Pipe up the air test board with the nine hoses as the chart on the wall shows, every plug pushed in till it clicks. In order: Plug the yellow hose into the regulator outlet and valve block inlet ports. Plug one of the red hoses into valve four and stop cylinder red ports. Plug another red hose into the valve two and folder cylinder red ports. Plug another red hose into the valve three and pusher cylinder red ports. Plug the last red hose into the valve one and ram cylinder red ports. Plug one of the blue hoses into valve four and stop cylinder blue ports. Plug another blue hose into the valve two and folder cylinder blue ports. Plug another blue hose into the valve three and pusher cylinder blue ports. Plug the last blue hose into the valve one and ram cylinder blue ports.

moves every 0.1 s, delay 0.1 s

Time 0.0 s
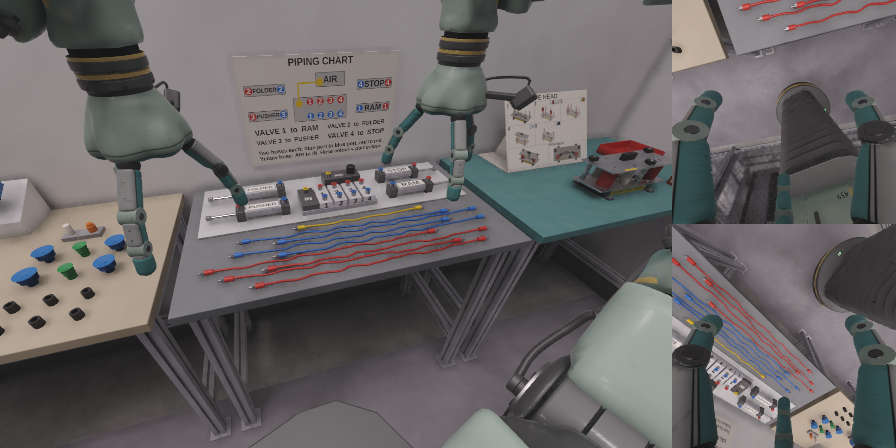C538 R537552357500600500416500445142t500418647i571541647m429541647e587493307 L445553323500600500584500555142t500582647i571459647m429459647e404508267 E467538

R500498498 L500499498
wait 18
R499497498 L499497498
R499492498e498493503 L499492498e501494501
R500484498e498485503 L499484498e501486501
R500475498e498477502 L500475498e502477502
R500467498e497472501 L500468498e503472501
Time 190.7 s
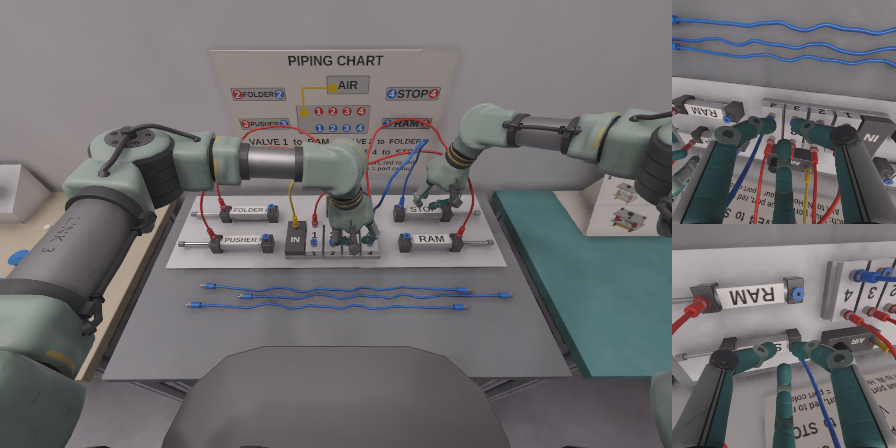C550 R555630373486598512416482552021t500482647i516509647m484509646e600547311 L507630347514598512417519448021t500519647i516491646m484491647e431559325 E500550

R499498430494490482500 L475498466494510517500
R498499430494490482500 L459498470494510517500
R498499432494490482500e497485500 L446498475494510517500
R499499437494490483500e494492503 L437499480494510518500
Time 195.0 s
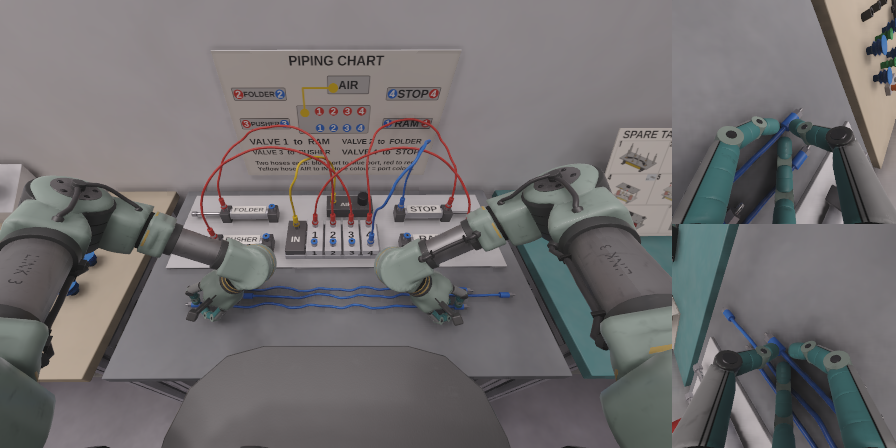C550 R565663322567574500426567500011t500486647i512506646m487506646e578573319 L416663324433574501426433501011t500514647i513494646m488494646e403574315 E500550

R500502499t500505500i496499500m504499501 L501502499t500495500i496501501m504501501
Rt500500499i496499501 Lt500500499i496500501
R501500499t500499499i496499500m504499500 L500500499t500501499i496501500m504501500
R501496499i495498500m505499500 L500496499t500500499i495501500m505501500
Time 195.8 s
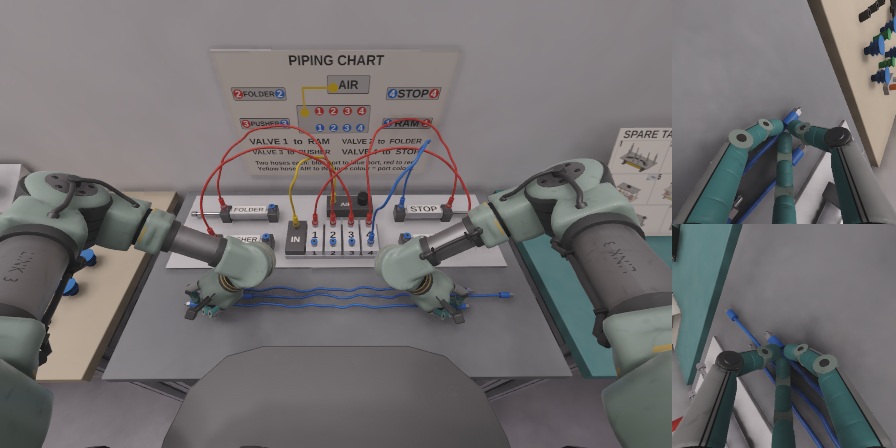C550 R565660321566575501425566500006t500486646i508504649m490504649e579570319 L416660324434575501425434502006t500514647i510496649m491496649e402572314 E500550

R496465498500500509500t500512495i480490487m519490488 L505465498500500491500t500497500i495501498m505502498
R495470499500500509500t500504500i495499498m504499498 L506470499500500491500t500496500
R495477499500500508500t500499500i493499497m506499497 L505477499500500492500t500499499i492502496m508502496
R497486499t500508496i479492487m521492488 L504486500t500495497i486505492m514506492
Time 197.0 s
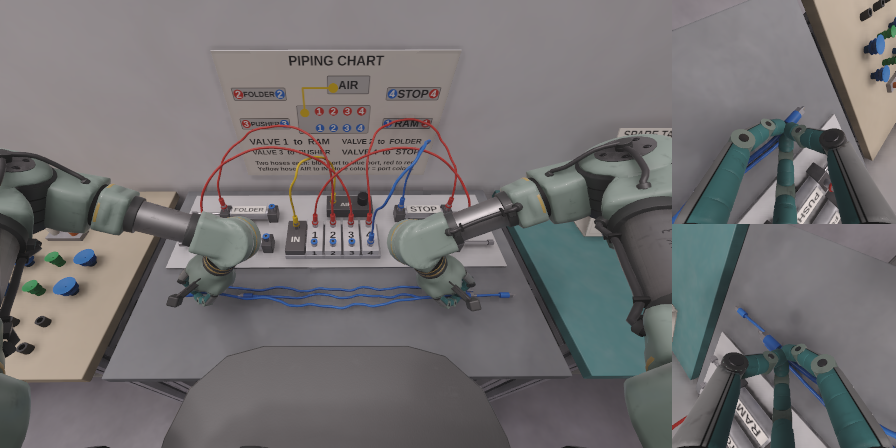C550 R563647322556583501417556500000t500495642i507501648m493500647e588559317 L419647324444583501417444502000t500508645i509499648m492499648e394560312 E500550

Li481507488m520508488
Lt500492495i480508487m521508487
Lt500491495i479508487m522509486
Lt500490495i478509486m523509485
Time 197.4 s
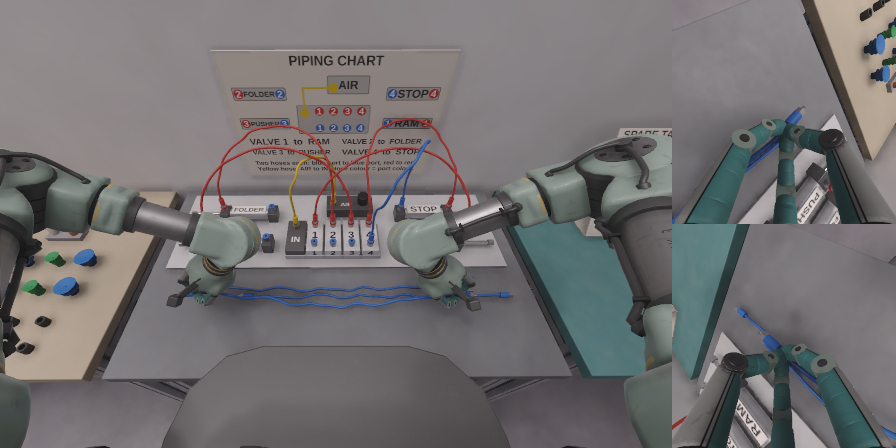C550 R563647322556583501417556500000t500495642i507501648m493500647e588560317 L419647324444583501417444502000t500506645i508499648m492499648e394560312 E500550

Lt500490494i477509484m524510484
L500498499t500489494i476510484m525511483
R500495499501501503500 L500495499501499497500t500489493i475511483m526511482
R501491499502503507500 L499491499502498494500t500488493i474511482m527512481
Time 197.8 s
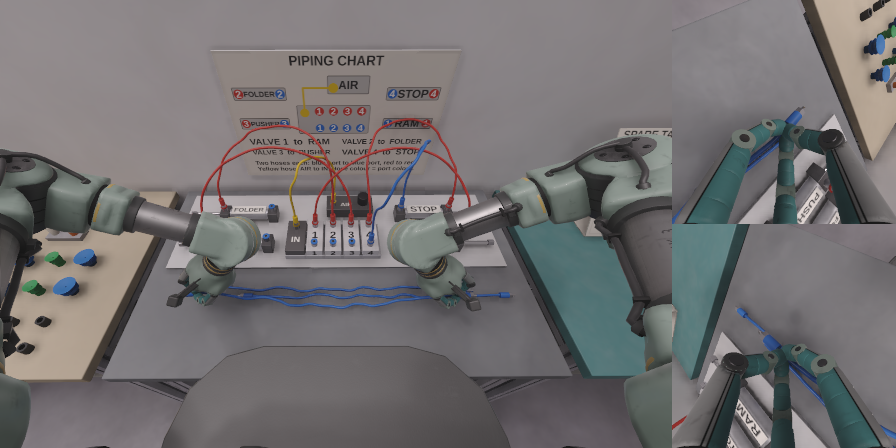C550 R562647321555583501417555500000t500495642i507501648m493500647e588559317 L419647324445583501417445502000t500506644i508499648m493499648e393560312 E500550

R501485499503505513500 L498485499504496489500t500487492i473512480m528512480
R501479498505506517500 L498479498505494484500i472512480m528513479
R500476498506506520500 L497475498506493481500t500486491i471513478m529514478
R498474498507507522500 L496473498506493480500t500485490i470513477m530514476
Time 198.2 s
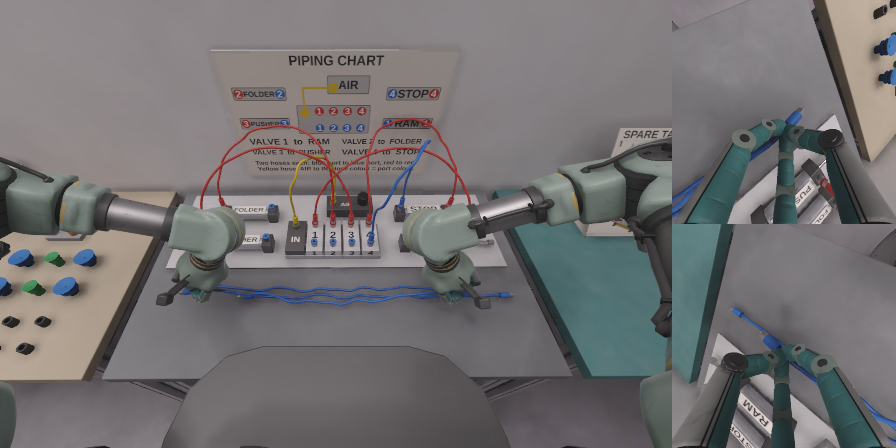C550 R562643321543590501410543506000t500495642i507501648m493500647e596557313 L418643323455589502411455496000t500505644i508499648m493499648e387558307 E500550

R496474499506507522500 L495474499506493480500i470514476m531515475
R493474499506508522500 L495474499506493480500t500484490i469514475m532515474
R490475499506507522500 L495474499506492480500t500483489i468515474m533516473
R488476499506507522500 L495475499506492480500i467515473m533516472
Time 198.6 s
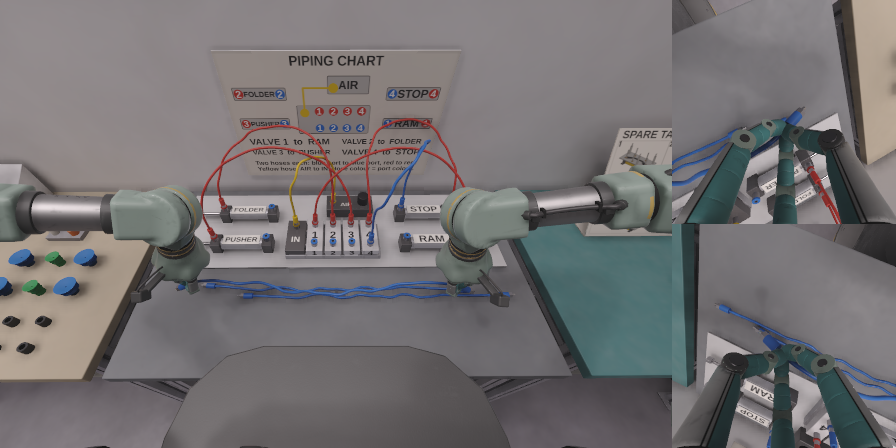C550 R559634322517598506403516517000t500495642i507501648m493500647e614554300 L417634324479598507403481484000t500505644i508499648m493499648e369554291 E500550

R486477499507507522500 L496477499506492480500t500482488i466516472m534517471
R484479499507507522500 L497479499506493480500t500481487i466516470m535517469
R483482499507507522500 L498483499506493480500i465516469
R481486500506507522500 L499486500506493479500t500480486i464517468m536518467
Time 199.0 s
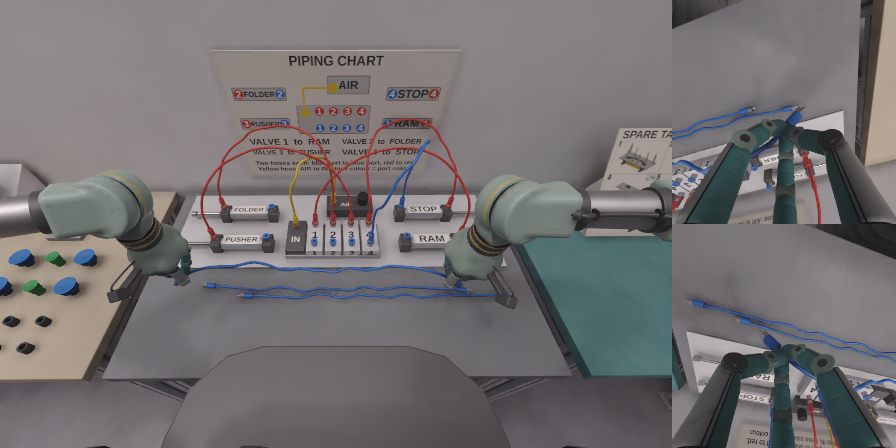C550 R554627322493599513404490525000t500495642i507501648m493500647e622554291 L417627324501599512403504475000t500505644i508499648m493499648e360553277 E500550

R480491502506508523500 L501490501506492479500i463517467m537518466
R479494504506507523500 L502493502506492479500t500479485i463518466m538519465
R478497505506507523500 L503496503506492480500i462518464m538519463
R478498505507507522500 L503498503507493480500
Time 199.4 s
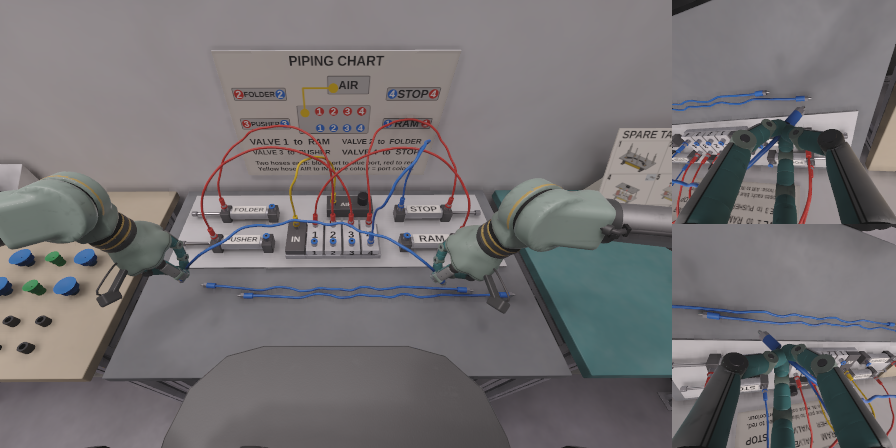C550 R547625323473594520411467531000t500495642i507501648m493500647e626557285 L418625325521596519409526468000t500504643i508499648m493499648e356554268 E500550

R477499505507507522500 L504498504507493480500t500479485
R476499506507508522500 L504499503506493480500
R475499506507507523500 L505499503506492480500
R474500506507507523500 L506500503506492480500
